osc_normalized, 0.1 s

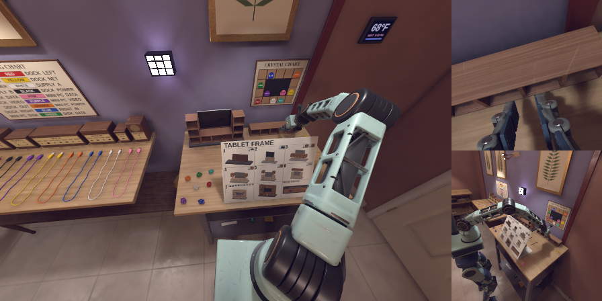R 752 -217 80, 56 7 -83, 13 -99 0, 26. Base. Camera -2 137 706, 67 2 -74, 3 -100 0

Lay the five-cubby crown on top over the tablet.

[0.038, 0.014, -0.054, 0.000, 0.000, 0.000, 0.63, 0.000, 0.000, 0.000]
